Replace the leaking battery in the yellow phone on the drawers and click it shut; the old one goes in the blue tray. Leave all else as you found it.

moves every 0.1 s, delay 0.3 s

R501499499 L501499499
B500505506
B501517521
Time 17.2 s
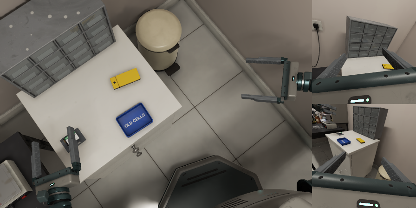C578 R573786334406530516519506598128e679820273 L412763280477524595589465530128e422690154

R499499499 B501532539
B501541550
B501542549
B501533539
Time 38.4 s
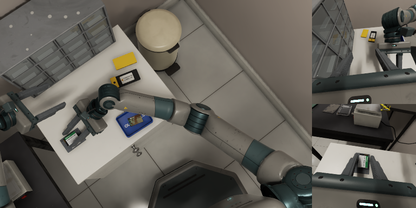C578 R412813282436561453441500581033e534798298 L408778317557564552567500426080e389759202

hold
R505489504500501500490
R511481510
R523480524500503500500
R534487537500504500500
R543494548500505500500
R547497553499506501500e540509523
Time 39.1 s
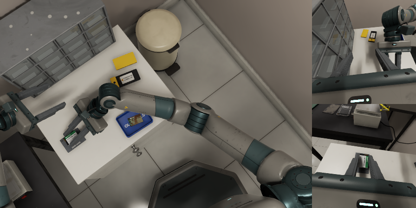C578 R414810285436561454442500581033e536798301 L408778317557564552567500426080e389759202

R549499555500506500500e541509521
R549499554500506500500
R549499555500506500500
R549499555500506500500
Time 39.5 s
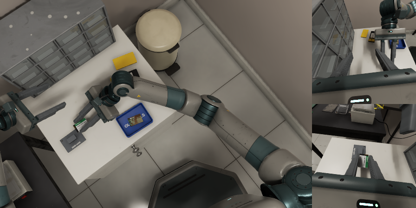C578 R426808299433561457446500584033e548800308 L408777317557564552567500426080e389759202

R549499555500507500500
R549500555500507500500e539500516
R549499555500506500500e538499514
R548500554500506500500
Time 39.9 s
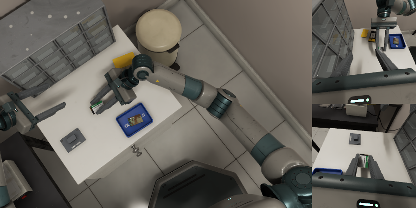C578 R441808316431561462452500588033e562802315 L408778317557564552567500426080e389759202

R545502550500506500500
R539505543500505500500
R527510529
R516514517500502500500
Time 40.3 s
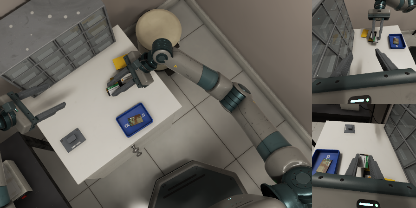C578 R457809335428561467459500591033e574801319 L408778317557564552567500426080e389759202

R507512507
hold
hold
R501500499
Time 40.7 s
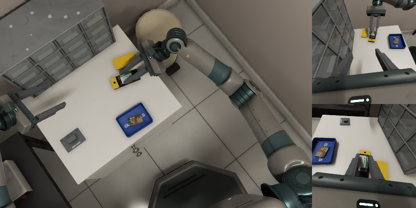C578 R463812343427561469462501592033e580802320 L408777317557564552567500426080e389759202

hold
hold
R501502499
R502505499
R502508500
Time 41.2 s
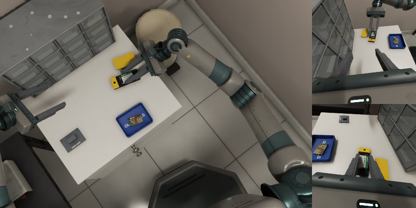C578 R464813343427561470462500593033e580802320 L408778317557564552567500426080e389759202

R502509500
R501509500
R501510500
hold
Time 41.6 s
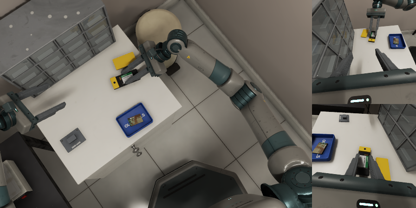C578 R464815343427561470462500592033e580803320 L408777317557564552567500426080e389759202

R501510500
hold
hold
R501506500
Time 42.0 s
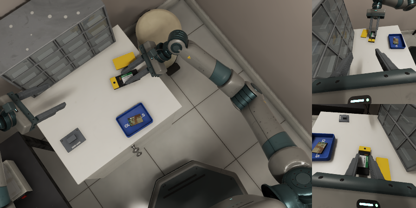C578 R464815343426560470462500592033e581803319 L409777317557564552567500426080e389759202

R501502500500500498513
hold
R501500499
hold
R502498499
R501489499
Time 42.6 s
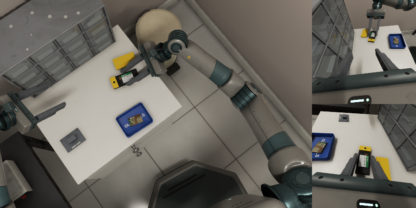C578 R464816343426560469462500592046e580803320 L408778317557564552567500426080e389759202

R501480502500500499510e493492505
R498476515501500499500
R496479529501500499510
R493486542
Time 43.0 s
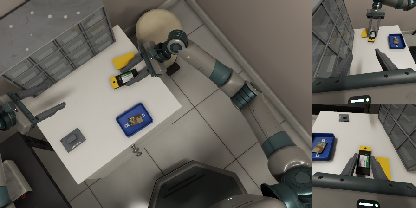C578 R464814343427561469462501592048e580802320 L408777317557564552568500426080e389759202

R493493546501500499500
R493500539
R496505528
R498506516
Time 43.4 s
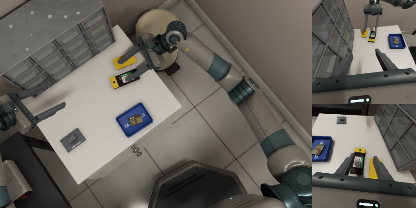C578 R462809352428562470462501592066e574794325 L408777317557564552568500426080e389759202

R500503508501500500503
hold
hold
hold
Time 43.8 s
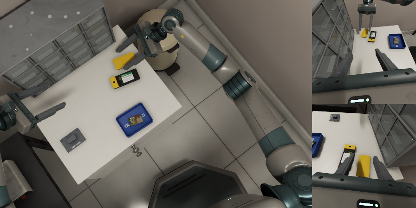C578 R460810361428563470462500592066e571790327 L408777317557564552568500426080e389759202

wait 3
R500507498500501500495
R500514498500501500491
R500519498
R500518498
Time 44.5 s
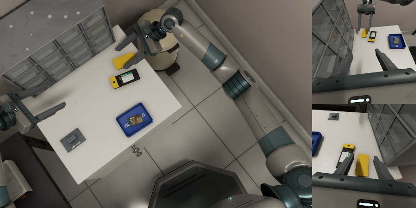C578 R460810362428563470462500592069e571790327 L408778317557564552567500426080e389759202

R500513499
hold
hold
hold
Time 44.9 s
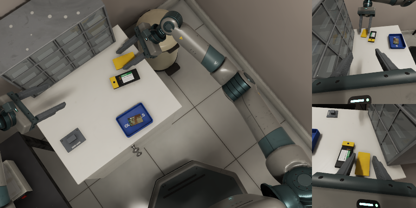C578 R460816361428563471462500593060e571792325 L408778317557564552567500426080e389759202

R502499499500500500480
hold
hold
R501499500
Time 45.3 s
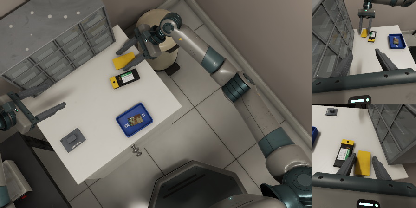C578 R460817361428563471462500593047e571792325 L408777317557564552567500426080e389759202

hold
R501499500500501500490
hold
hold
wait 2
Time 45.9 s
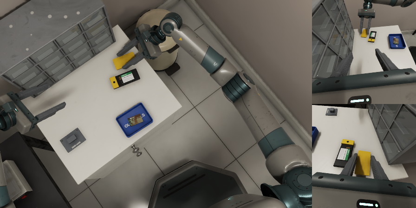C578 R460817361428563471463500593047e571792325 L408778317557564552567500426080e389759202

R501488499
R502477496
R506473482e505502500
R510477465500499500500e513514494
R513486454
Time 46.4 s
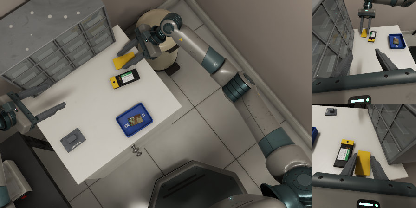C578 R460816361428563471463500593047e571792326 L408778317557564552567500426080e389759202

R513495452
R508503462
R502509475
R499509487
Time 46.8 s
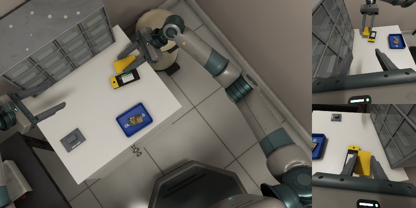C578 R462810351428563472463499593047e577797323 L408778317557564552567500426080e389759202

hold
hold
hold
R501499499
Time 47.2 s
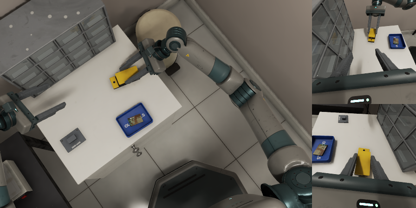C578 R463812343428563471462500593047e579801321 L408778317557564552567500426080e389759202

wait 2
R501502500
R501506500
R501509500
R501510499
R501510499
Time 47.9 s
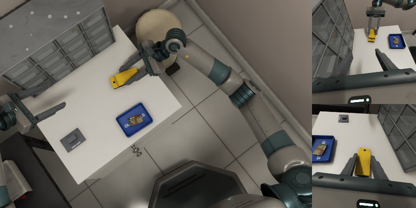C578 R463813343428563471462500593047e579801321 L408777317557564552567500426080e389759202

R501511499
R502514500
R502517500
R502518500
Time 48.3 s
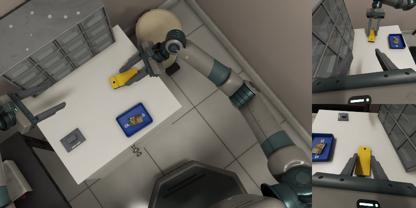C578 R463815343428563471462500593047e579802320 L408777317557564552567500426080e389759202

hold
hold
hold
R501510499
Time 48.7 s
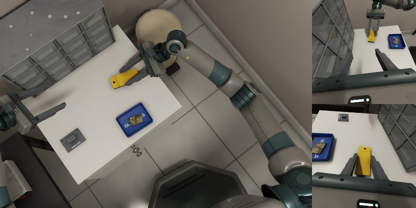C578 R463815343426561470462500593047e580803320 L409777316557564552567500426080e389759202

R502504499
R502499499
R502496499
hold
hold
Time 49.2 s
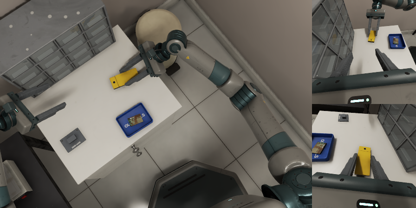C578 R463815343427561470462500593047e580803320 L408778317557564552567500426080e389759203

hold
R501497500
hold
hold
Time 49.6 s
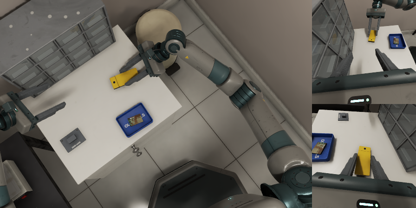C578 R463815343428563471462500593047e579802321 L408777317557564552568500426080e389759202

hold
R501500499
R501502499
hold
R501501500500500500517
hold
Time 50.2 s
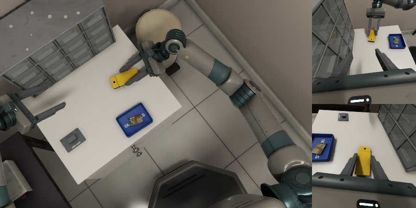C578 R463815343428563471462500593047e579802321 L408777317557564552567500426080e389759202

hold
hold
R502498500500500500508
R506488501e499498501
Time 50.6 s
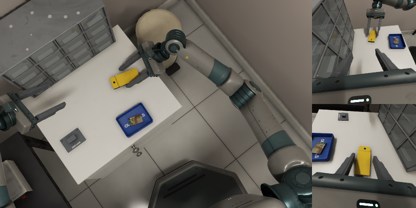C578 R463815343428563471462500593064e579802320 L408777317557564552567500426080e389759202

R511477502500500500509
R519463503
R527455502500500500506
R532451501
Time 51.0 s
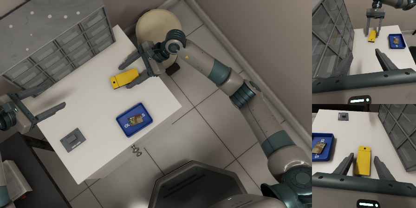C578 R464814343428563471462500593081e580801321 L408778317557564552567500426080e389759202

R534452500500500500503
R531458500
R525467499
R516480498
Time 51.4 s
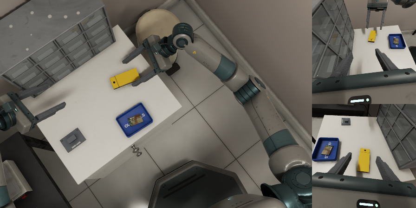C578 R471801344428563471463500593090e585797325 L408777317557564552567500426080e389759202

R509489499
hold
hold
hold
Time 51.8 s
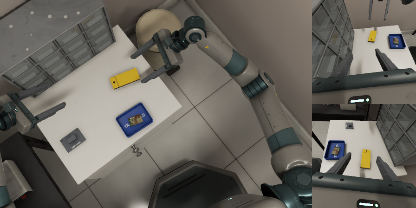C578 R479791344428563471463500593090e589794328 L408777317557564552567500426080e389759202

hold
hold
hold
hold
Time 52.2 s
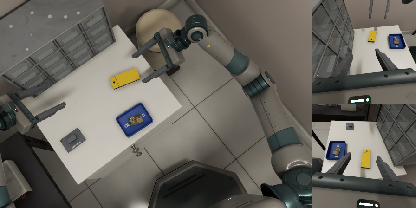C578 R479790344428563471463500593090e589793328 L408778317557564552567500426080e389759202

hold
hold
hold
hold
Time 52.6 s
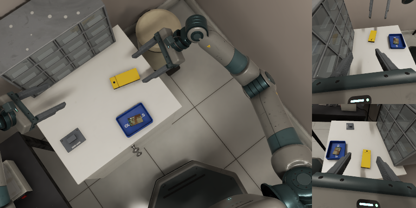C578 R479790344428563471462500593090e589793328 L408778317557564552567500426080e389759202

hold
